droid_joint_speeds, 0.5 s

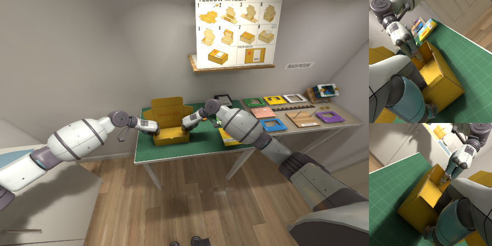R joints 50 38 -41 96 80 -64 -68, 666 -103 39, 24 13 -96, -8 99 12, 0, tips 22 46 152, 25 70 154, 9 55 78. L joints 64 48 -66 99 90 -45 -61, 660 107 41, 25 -13 -96, 0 99 -13, 0, tips 21 -45 152, 25 -68 154, 9 -56 78. Torso joints 517. Base. Head -9 49. Camera 162 -12 687, 65 -10 -75, -15 -99 0

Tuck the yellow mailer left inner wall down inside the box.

[0.00, 0.00, 0.00, 0.00, 0.00, 0.00, 0.00, 1.00, 0.000, 0.000, 0.000, 0.000, 0.000, 0.000, 0.000, 0.000, 0.000, 0.00, -0.01, 0.00, -0.01, 0.00, 0.00, -0.01, 1.00, 0.001, 0.005, 0.002, 0.000, 0.000, 0.000, 0.000, 0.000, 0.000, -0.001, 0.000, 0.000, 0.000, 0.00, 0.00]
